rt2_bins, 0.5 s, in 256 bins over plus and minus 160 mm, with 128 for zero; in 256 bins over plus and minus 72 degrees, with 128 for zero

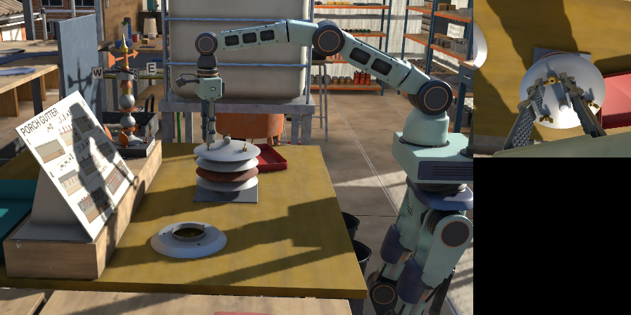R 700 18 1081, 0 0 -100, 38 -93 0, 33. Base. Camera 556 1664 1548, 3 -95 -31, -100 -4 1

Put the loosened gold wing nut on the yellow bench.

0 76 135 155 128 128 124 215 128 128 128
